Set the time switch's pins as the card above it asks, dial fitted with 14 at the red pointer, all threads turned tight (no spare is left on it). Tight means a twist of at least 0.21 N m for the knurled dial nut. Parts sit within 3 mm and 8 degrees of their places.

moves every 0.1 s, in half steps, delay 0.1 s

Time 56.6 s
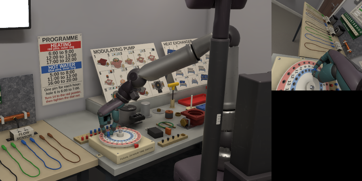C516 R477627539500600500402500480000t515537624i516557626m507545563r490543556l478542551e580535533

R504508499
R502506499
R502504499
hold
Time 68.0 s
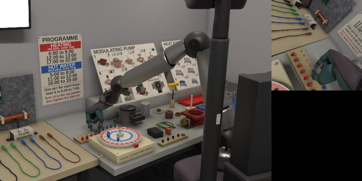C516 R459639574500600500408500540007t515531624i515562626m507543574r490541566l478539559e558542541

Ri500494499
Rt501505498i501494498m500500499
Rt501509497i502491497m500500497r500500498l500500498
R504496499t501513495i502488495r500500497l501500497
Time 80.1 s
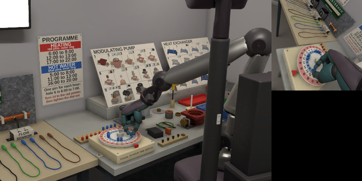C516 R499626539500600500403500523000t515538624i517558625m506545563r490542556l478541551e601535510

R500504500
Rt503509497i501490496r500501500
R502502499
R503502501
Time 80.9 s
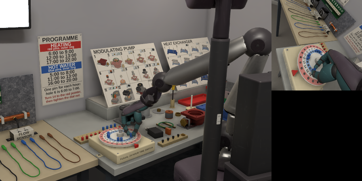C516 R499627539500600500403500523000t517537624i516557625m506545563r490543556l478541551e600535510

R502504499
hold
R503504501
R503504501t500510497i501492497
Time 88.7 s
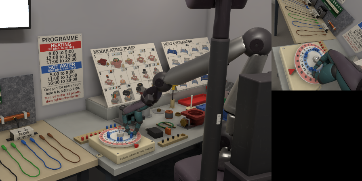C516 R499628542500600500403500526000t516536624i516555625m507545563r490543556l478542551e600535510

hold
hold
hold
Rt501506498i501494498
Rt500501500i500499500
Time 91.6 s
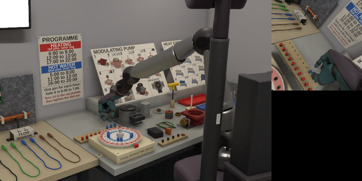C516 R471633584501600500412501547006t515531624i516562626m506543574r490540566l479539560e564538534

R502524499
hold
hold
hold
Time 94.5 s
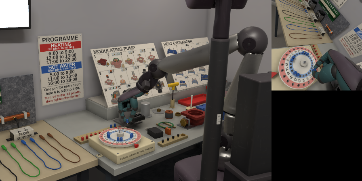C516 R496618550500600501402500518000t515536624i517556626m507545563r490542556l478541551e597535510

R512544487500486500500
R504530499
R502514499
hold
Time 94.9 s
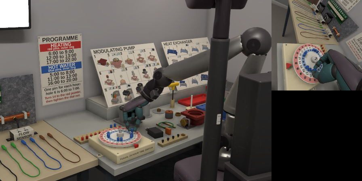C516 R500625545500600501400500508000t515536624i517556626m507545563r490542556l478541551e598535510

hold
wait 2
R501500502
hold
R501502502
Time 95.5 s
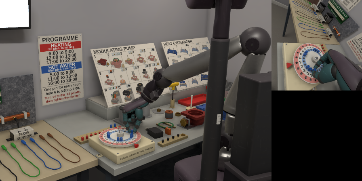C516 R499626545500600501400500508000t515536624i517556626m507545563r490542556l478541551e598535511

R503504501
R503506501
R503506501
R502506499
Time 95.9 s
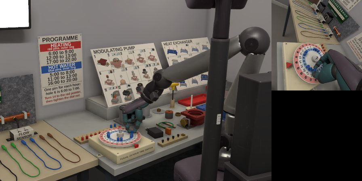C516 R499627545500600501400500508000t515536624i517556626m507545563r490542556l478541551e597535511

R502506499
R502506499
R503506501
hold
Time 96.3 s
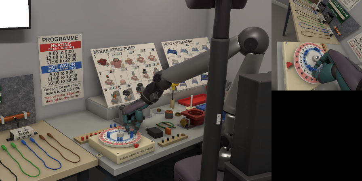C516 R499628545500600501400500508000t515536624i517556626m507545563r490542556l478541551e597535511

hold
R502500499
hold
hold
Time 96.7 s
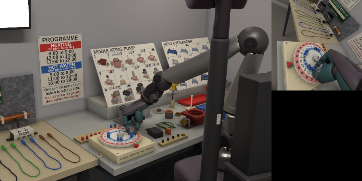C516 R499629545500600501400500508000t515536624i517556626m507545563r490542556l478541551e596535512

Rt501506499i501493498
Rt500501500i500499500
Rt500498500i500502500
Rt500497500i500504500
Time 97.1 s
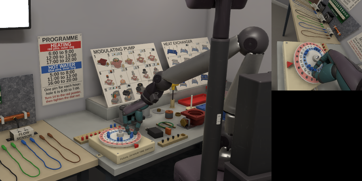C516 R499629545500600501400500508001t515535625i516557626m507545563r490542556l478541551e597535512

Rt500496500i499504500
hold
Rt500499500i499502500m500501503r500500503l500499502
Rm500501504
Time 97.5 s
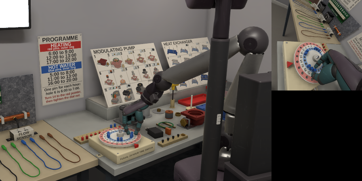C516 R499629545500600501400500508006t515532625i516561626m507545563r490542556l478541551e596535512

Rr500500503
Rm500500502l501500502
R501492502r500500502l501499502
R501478502m500500502l501499504
R495464510498504501500m500498504r500500502l501499504
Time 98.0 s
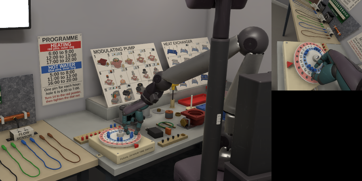C516 R499629545500600501400500508007t515532625i515562626m507545567r490542560l478540555e596535512

R484456532498512501500m500498504r500500502
R467460561500520500500m500499504r500500502l500500502
R451474591500524500500r500500502
R440488610500526500500m499500502l500500501
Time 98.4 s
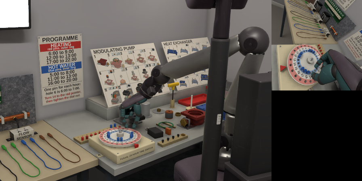C516 R497622550500600500401500514006t515532625i515562626m507543572r490542563l479539559e596534512

R436496620500526500500m499500502r500499501
R434500621500526500500r500499501
R434506621500526500500
R440524610501528502500r500499501
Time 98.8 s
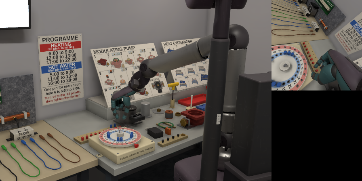C516 R486621569500600500404501529006t515532625i515562626m506543574r490541565l478539559e582534522

R451554591501528502500
R468576563503526501500
R482584532503526501500e437518519
R496570512503522501500
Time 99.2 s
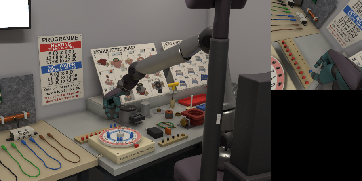C516 R476628586500600499410501544006t515532625i515562626m506543574r490540566l478539559e568537533

R502548499501514502500
R504526499
hold
hold
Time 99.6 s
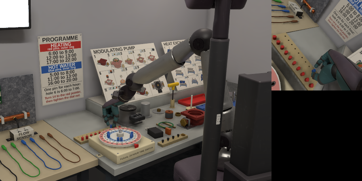C516 R475638587500600499415500552006t515532625i515562626m506543574r490540566l478539559e562539534

hold
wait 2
Rt500506500i501494500
hold
Rt500506500i501493500
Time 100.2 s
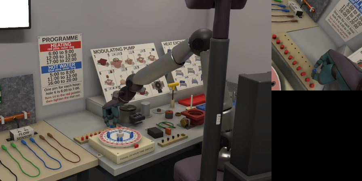C516 R475639588500600500415500552004t515533625i516561626m506543574r490540566l478539559e562539534

Rt500502499i500496499
Rt501506498i501493498m500500499
Rt501510496i501490496m501500497r500500497l501500497
Rt501513495i502488495
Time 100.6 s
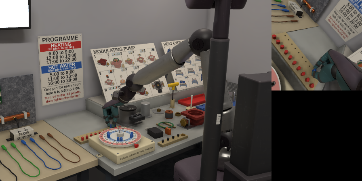C516 R475639588500600500415500552000t515535625i516557626m506543574r490540566l478539559e562539534

Rm500500497r500500497
R502492499t501512496m500500497r500500497l501500497
R502478499m500500497
R503456497500494500500m500500497r500500497
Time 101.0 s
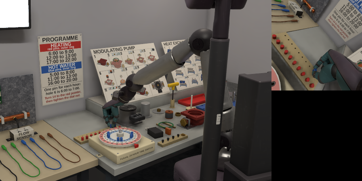C516 R475639588500600499415500552000t514536624i516556625m506544570r490540562l479539556e562539534

R504430494500480500500m500500497r500501497l500500498
R514416480500468500500
R528412455500460500500t503512497m500500497r500501498l500501498
R544428428500458500500
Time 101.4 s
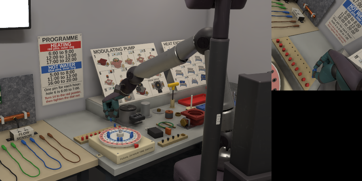C516 R476629587500600500411500545000t514536624i516556625m506544567r490541558l479539553e567537533

R556454404500458500500
R564480391500458500500m500501498r500501499l500501499
R568494385500458500500
R568500385500458500500
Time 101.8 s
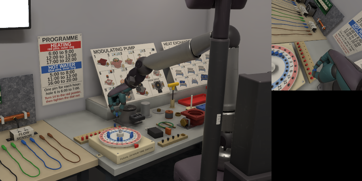C516 R484620572500600500402500521000t514536625i516556625m507544564r490541557l479540552e580534525

R568504389500458500500r499501499l500501499
R558514404498458501500
R544528428497458499500
R527536458497464499500
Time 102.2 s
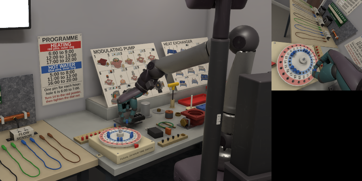C516 R494620555500600501400500499000t514536625i516556625m507545563r490542556l478542551e591534514

R515532482
R506520493500490500500
hold
hold
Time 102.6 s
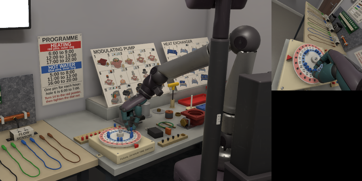C516 R498626548500600500402500481000t514536625i516556625m507545563r490543556l478542551e591534514

hold
hold
R502502499
hold
R502504499
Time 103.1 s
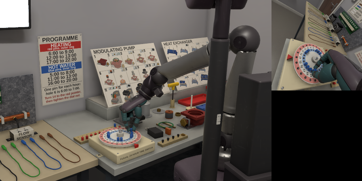C516 R498626548500600500402500480000t514536625i516556625m507545563r490543556l478542551e591534514

R502504499
R502506499t503512496i501490497
R502506499
R503506501
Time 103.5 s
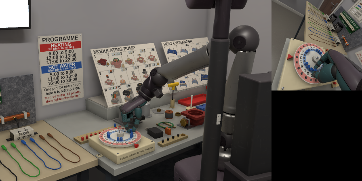C516 R498627548500600500402500480000t515537624i516556626m507545563r490543556l478542551e590534515

R503504501
R503506501
R502506499i502488495
hold
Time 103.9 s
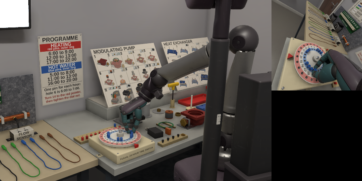C516 R498628548500600500402500480000t515537624i516557626m507545563r490543556l478542551e590534515

R502502499
hold
hold
hold
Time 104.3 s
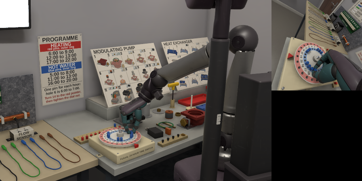C516 R498629548500600500402500480000t515536624i516556625m507545563r490543556l478542551e590534516

Rt502510497i501492497
Rt501504499i501497499
Rt500499500i500501500
Rt500497500i500503500
Rt500495500i499504500
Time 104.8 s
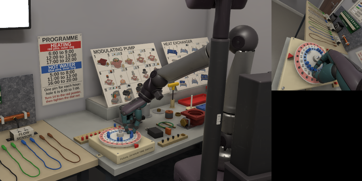C516 R498629548500600500402500480001t515535625i516557625m507545563r490543556l478542551e590534516

hold
Ri499503500
hold
R502498499i500502500
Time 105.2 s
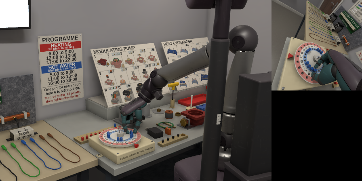C516 R498629548500600500402500480007t515531624i515561625m507545563r490543556l478542551e589534516

R502488499
R500472500
R488454502500506500500m500498503r500500503l500499503
R472442504500514500500m500497504r500499504
R439452508500518500500m500499507r500498507l501498506
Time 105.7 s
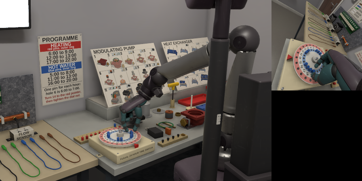C516 R498626548500600500402500480008t515531625i516562625m507545563r490543556l478542551e591534514

R406470511500520500500t500501500l501499503
R384488515500522500500m500500504r500501503l500500503
R376496516500522500500m500500502r500500502l500500502
R375498514501522502500m500500502r500500502
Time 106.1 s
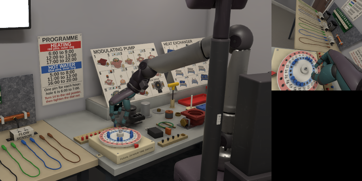C516 R484619550501600500400501492007t515531625i516563625m507543571r490541563l478540557e585534520

R375500514501522502500m500500502r500499502
R379508513501522502500m500501502l501500501e401522537
R385522513501522502500e396526526
R410552510501522502500m499501501e405528514
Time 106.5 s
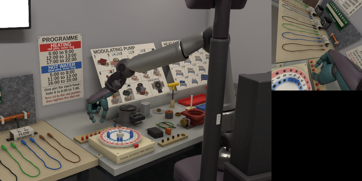C516 R462619552501600500400501505006t515531625i516563625m507543573r490540565l478540558e569536530

R438580506501522502500l500499501
R469588503501522502500
R490580502501520502500
R500556500501514502500
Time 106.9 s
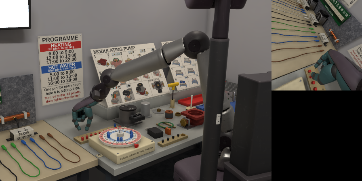C516 R449631554501600500402501518007t515531625i516563625m506543574r490540566l478539559e554541532

R503534501501508502500
hold
R504504499
hold
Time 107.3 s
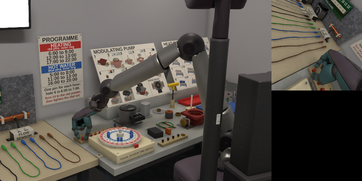C516 R449639554500600500403500524007t515531625i516563625m506543574r490540566l478539560e550542531

hold
R502498499
Rt500505500i500496500
hold
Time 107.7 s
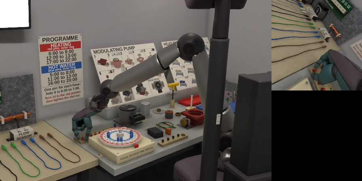C516 R449639554500600500403500524006t515532625i516562625m506543574r490540566l478539560e550542531

Rt500505500i500496500
Rt500505500i500496500
Rt500501500i500498500
Rt501505498i501496498
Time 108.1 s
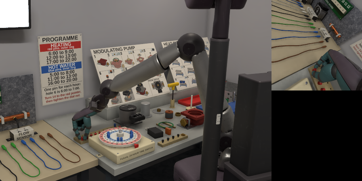C516 R449639554500600500403500524000t515536625i516558626m506544574r490540566l478539560e550542531

Rt501509497i501492497m500500497r500500497l501501498
Rt501512495i502490496
R502496499t501511496m500500497r500500497l501501497
R502484499t501511496m500500497r500500497
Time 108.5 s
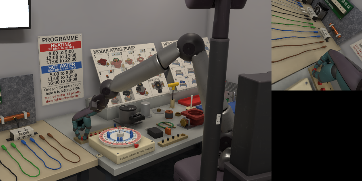C516 R449639554500600500403500524000t515538624i516557625m506544571r490540563l479540558e550542531

R502468499i501490497m500500497l500500498
R506442498m500500497r500500497l500500498
R512420493500502500500
R537412478500504500500m500500497r500501497l500501498
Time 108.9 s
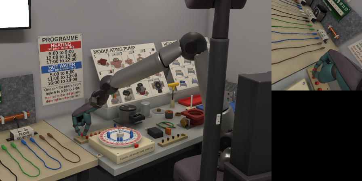C516 R449633554500600500403500525000t515538624i516558625m506544568r490540560l479540555e552541530

R564418459
R588446444500504500500m500500497r500501498l500501498
R598478438
R586512449500504500500m500501497r500501498l500501498
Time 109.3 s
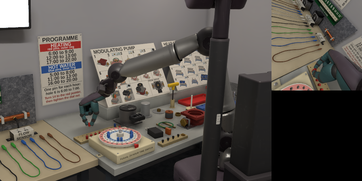C516 R459620547499600500404500527000t515538624i516558625m506544565r490541558l478541553e565536525

R563532462
R534534481
R515526490
R506514498
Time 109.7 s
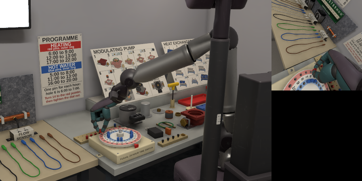C516 R469625541499600500404499528000t515538624i516558625m506545563r490542556l478542551e575534521

hold
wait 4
R502500499
R502502499
R502504499
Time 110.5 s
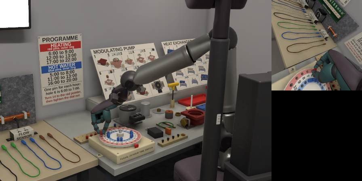C516 R469626541500600500404500528000t515538624i516558625m506545563r490542556l478542551e575534521

R502504499
R502504499t503510497i502489496r500501500
R502504499
R502506499
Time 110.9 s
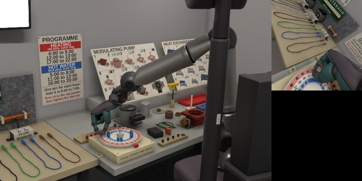C516 R469627541500600500404500528000t515538624i516557625m506545563r490542556l478542551e574535521

R502506499
R502508499
hold
hold
